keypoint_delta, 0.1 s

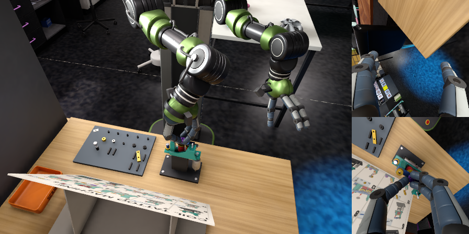R 22 513 411, 5 100 2, 89 -5 45, 0, tips 0 -11 144, 12 8 146, -12 5 145. L 343 525 479, 20 72 -66, -21 69 69, 126, tips 0 75 145, 12 -74 147, -12 -74 147. Base. Camera 1533, 1 72 69, 100 -1 0

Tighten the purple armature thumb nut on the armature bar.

R500499501494500500505500497t500498500i500502500m500502500 L500500500i500500500m500500500 B500500500
